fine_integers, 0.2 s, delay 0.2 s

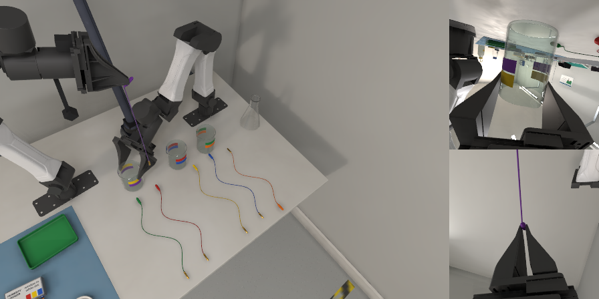R 206 -66 470, 34 93 -18, -94 31 -18, 7. L 168 -108 75, 37 -87 -34, 92 39 1, 70. Camera 678 -240 905, -38 43 -82, 66 75 8
20615,-6620,47035,-11700,13813,7519,661,16791,-10848,7509,11073,16539,-7646,6960

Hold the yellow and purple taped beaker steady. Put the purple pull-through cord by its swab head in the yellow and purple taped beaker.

16687,-9873,50261,-12139,13000,7850,0,16781,-10834,7509,11063,16527,-7659,6587
